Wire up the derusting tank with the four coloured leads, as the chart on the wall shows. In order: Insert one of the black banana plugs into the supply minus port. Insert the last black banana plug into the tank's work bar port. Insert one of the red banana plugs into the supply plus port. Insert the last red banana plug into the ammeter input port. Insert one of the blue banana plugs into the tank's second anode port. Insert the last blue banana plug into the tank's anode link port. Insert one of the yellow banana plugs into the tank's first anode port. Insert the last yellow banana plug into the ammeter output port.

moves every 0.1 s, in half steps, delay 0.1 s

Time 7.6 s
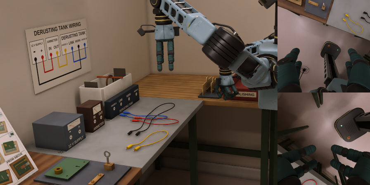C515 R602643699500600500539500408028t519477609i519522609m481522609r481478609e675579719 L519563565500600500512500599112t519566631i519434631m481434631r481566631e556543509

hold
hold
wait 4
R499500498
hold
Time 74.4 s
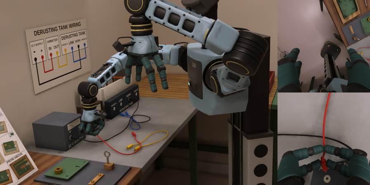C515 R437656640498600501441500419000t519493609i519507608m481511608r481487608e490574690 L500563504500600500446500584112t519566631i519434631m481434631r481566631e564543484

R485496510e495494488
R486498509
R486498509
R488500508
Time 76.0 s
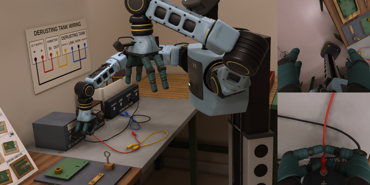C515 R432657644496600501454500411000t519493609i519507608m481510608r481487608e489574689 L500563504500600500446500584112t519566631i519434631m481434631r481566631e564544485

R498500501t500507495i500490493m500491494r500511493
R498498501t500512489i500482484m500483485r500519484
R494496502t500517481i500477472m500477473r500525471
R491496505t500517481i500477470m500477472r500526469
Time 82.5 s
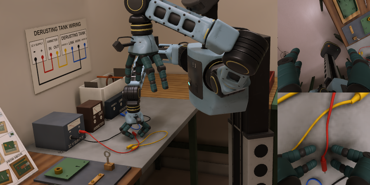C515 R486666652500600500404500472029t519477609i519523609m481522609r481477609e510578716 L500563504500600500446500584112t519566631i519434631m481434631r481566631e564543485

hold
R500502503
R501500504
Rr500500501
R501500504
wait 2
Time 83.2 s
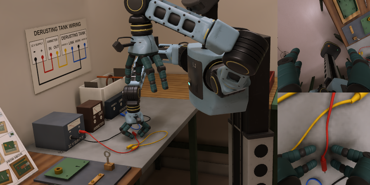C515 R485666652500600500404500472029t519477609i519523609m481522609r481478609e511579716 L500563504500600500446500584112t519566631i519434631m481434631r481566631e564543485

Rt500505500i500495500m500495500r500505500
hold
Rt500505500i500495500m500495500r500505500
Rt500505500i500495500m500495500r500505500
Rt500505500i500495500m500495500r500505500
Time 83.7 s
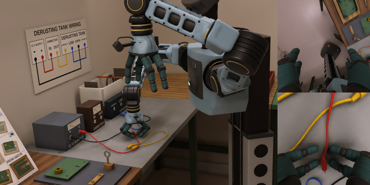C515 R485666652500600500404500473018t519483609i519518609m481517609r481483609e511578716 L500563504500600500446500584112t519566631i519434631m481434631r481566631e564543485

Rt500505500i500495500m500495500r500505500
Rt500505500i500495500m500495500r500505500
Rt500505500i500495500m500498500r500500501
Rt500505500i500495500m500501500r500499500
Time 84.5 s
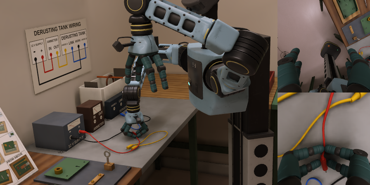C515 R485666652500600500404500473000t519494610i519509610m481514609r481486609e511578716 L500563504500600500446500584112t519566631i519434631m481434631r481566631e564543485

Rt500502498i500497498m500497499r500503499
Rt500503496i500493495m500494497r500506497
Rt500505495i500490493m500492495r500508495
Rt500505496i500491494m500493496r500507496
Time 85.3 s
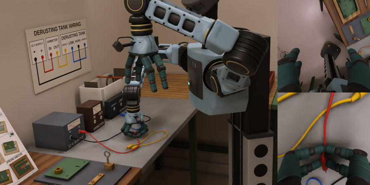C515 R485666652500600500404500473000t519495609i519508610m481511608r481488609e511578716 L500563504500600500446500584112t519566631i519434631m481434631r481566631e564543485

R500440500
R499424496
R495410491500496500500
R491402486500492500500
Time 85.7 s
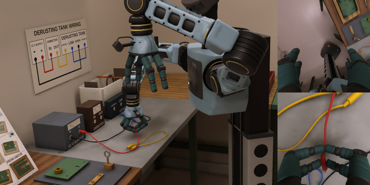C515 R485658652500600500404500473000t519495609i519508610m481511608r481488609e513576718 L500563504500600500446500584112t519566631i519434631m481434631r481566631e564543485

R485394482500488500500e494462492
R479388476502484499500
R475384474502482499500
R471386478499478498500
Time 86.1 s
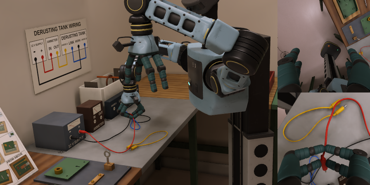C515 R483639649500600500406500467000t519495609i519508610m481511608r481488609e513570718 L500563504500600500446501584112t519566631i519434631m481434631r481566631e564543485

R456404498499468498500
R440430525500458500500
R429474552500452500500
R430516572500450500500
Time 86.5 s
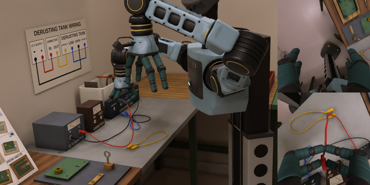C515 R473621649500600500415500447000t519495610i519508609m481511608r481488609e511566716 L500563504500600500446500584112t519566631i519434631m481434631r481566631e564543484

R437550580500450500500
R444568576501454502500e513518512
R456586563501464502500
R470598549503476503500
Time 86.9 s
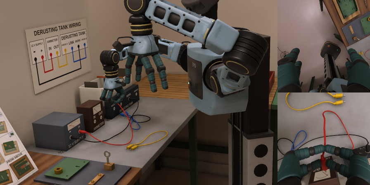C515 R462630662501600499434500424000t519495610i519508609m481511608r481488609e513569718 L500563504500600500446500584112t519566631i519434631m481434631r481566631e564543485

R477602535501486502500
R478596529501490502500
R475582523
R473566520
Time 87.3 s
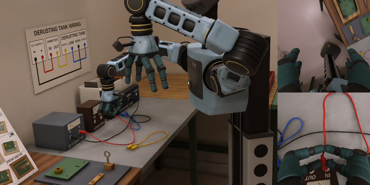C515 R457647668502600500442501419000t519495610i519508609m481511608r481488609e512574717 L500563504500600500446500584112t519566631i519434631m481434631r481566631e564543485

R475548516500500503500
R479534512
R486520509
hold
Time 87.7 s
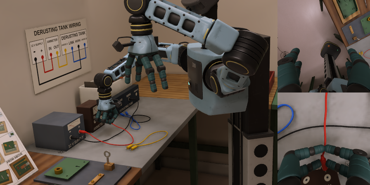C515 R453655671501600500442501418000t519495609i519508609m481511608r481488609e510576716 L500563504500600500446500584112t519566631i519434631m481434631r481566631e564543485

hold
hold
R495498504i500491494m500493496r500507495
R488498508t500506496i500490494r500508495
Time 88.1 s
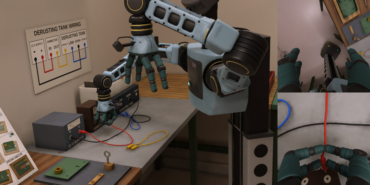C515 R451656671501600500442500418000t519495610i519508609m481511608r481488609e509576715 L500563504500600500446500584112t519566631i519434631m481434631r481566631e564543485

R482498510500498503500m500493495
R482498510
R484498509t500506495i500490493
R487498506
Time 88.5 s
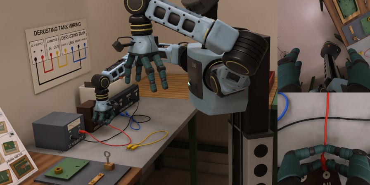C515 R448656673500600500443500418000t519495610i519508610m481511608r481488609e508576715 L500563504500600500446500584112t519566631i519434631m481434631r481566631e564543485

R487500506
R488500508
R488500508
R488500508500498500500
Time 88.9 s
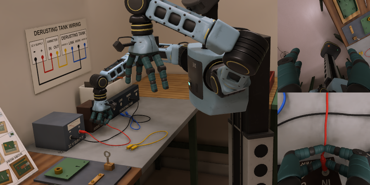C515 R446656674500600500443500418000t519495610i519508610m481511608r481488609e507576714 L500563504500600500446500584112t519566631i519434631m481434631r481566631e564543485

R491500508500490500500e494496492
R492502509500482500500e496494495
R492504509500480500500
R494504508500482500500
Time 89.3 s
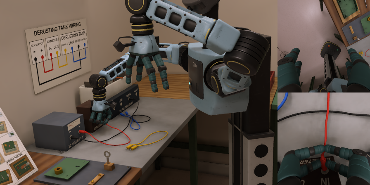C515 R445656675499600500450500413000t519495610i519508610m481510607r481488609e506576713 L500563504500600500446500584112t519566631i519434631m481434631r481566631e564543485

R494504505500488500500
hold
hold
R494502505m500494497
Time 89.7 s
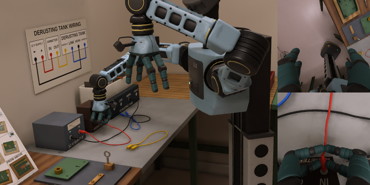C515 R445656675499600501454500411000t519495610i519508610m481510607r481487609e507576713 L500563504500600500446500584112t519566631i519434631m481434631r481566631e564543485

hold
Rt500508493i500488490m500491494r500511492
R493502504t500513487i500480480m500483485r500520483
R491500502t500518479i500474467m500477473r500526470
R490498503i500474466r500526469
R488498505t500518480i500475467m500478474
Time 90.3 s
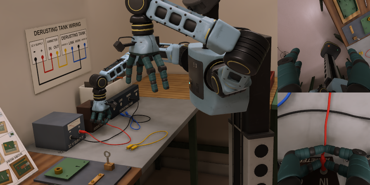C515 R445656675499600501454500411000t519496608i519507609m481508606r481488608e506576713 L500563504500600500446500584112t519566631i519434631m481434631r481566631e564543485

R485498507
R482498507
R481500508
R485500507
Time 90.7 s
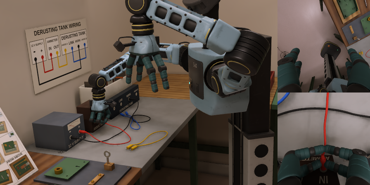C515 R444656675499600501454500411000t519496608i519507609m481508606r481488608e506576712 L500563504500600500446500584112t519566631i519434631m481434631r481566631e564543485

R485500507
hold
hold
Rr500524472
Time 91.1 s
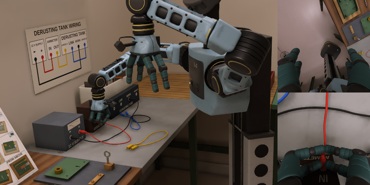C515 R444655675499600501454500411000t519496608i519507609m481508607r481489607e506576712 L501563504500600500446500584112t519566631i519434631m481434631r481566631e564543485

Rm500478473
R490502506
R497502503
R504502499
hold
R504502499
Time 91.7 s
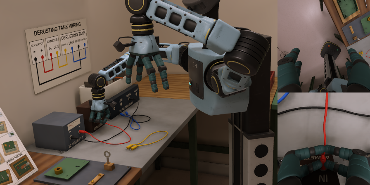C515 R444655675499600501455500411000t519496608i519507609m481508607r481489607e506576713 L500563504500600500446500584112t519566631i519434631m481434631r481566631e564543485

hold
hold
hold
Ri500475468
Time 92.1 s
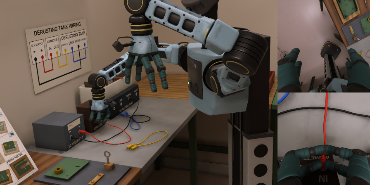C515 R444655675499600501455500411000t519496608i519507609m481508607r481489607e506576713 L500563504500600500446500584112t519566631i519434631m481434631r481566631e564543485

Rt500511487i500481478m500484482r500519481
Rt500495497i500498494m500499496r500503496
R502502499t500483501i500513500m500513502r500490502
R502502499t500481502i500517502m500515503r500487503
Ri500517503m500516504r500487503
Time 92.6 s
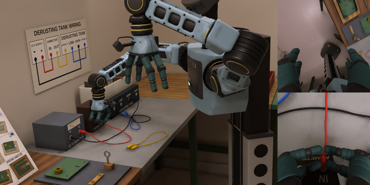C515 R444656675499600500455500411010t519486608i519512607m481514607r481485607e506576713 L500563504500600500446500584112t519566631i519434631m481434631r481566631e564543485

Rt500495500i500508501m500507501r500493501
Ri500502500m500502500r500498500
Rt500501500m500499500r500501500
hold
hold
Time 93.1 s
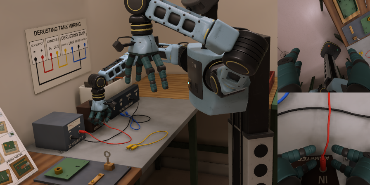C515 R444656675499600500455500411029t519477609i519523609m481523609r481477609e506576713 L500563504500600500446500584112t519566631i519434631m481434631r481566631e564543485

hold
R503494500
R507482499
R513466497
R520446496
R527432501
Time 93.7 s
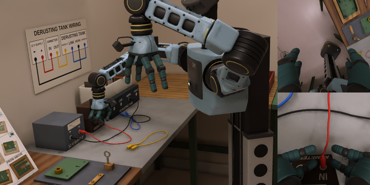C515 R445653675499600500455500411029t519478609i519523609m481523609r481477609e507575714 L500563504500600500446500584112t519566631i519434631m481434631r481566631e564543485

R541436523499508498500
R551450551499518498500
R559474579499526498500
R561496597500530500500
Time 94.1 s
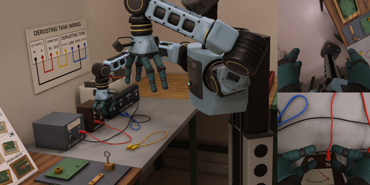C515 R451643678499600500451499413029t519478609i519523609m481523609r481478609e515573719 L500563504500600500446500584112t519566631i519434631m481434631r481566631e564543485

R562510607502532499500
R563514609502532499500
R563514609502532499500
R565514608502532499500
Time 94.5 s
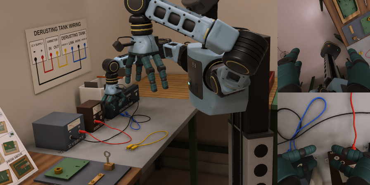C515 R463643698499600500433499425029t519478609i519523609m481523609r481478609e536578728 L500563504500600500446500584112t519566631i519434631m481434631r481566631e564543485

R565514608502532499500
R562514605502532499500e578526505
R555512593502528499500e565522503
R544512573500522500500
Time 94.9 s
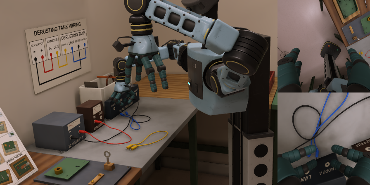C515 R472645715499600500422499438029t519478609i519523609m481523609r481478609e547580730 L500563504500600500446500584112t519566631i519434631m481434631r481566631e564543485

R527506545500514500500
hold
R504500505
hold
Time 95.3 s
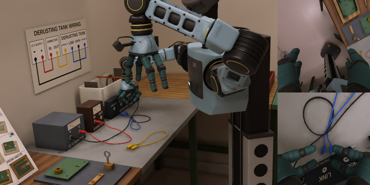C515 R478647725499600500416499446029t519478609i519523609m481523609r481478609e554583730 L500563505500600500446500584112t519566631i519434631m481434631r481566631e564543484

hold
R498512510514498507500t500501500i500499500m500499500r500501500
R494526518524494516500t500505497i500492496m500492496r500508496
R491536521534492521500t500503500i500497500m500497500r500503500
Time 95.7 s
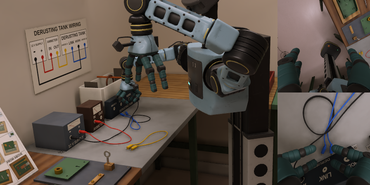C515 R477648726497600504416500446028t519478609i519522609m481522609r481478609e555583730 L500563504500600500446501584112t519566631i519434631m481434631r481566631e564543484

R491538521535490523500t500506497i500490495m500490495r500510495
R491538521536490524500t500500501i500500501m500500501r500500501
R493538519533490524500i500502502m500502502r500497502
R496538514523494518500
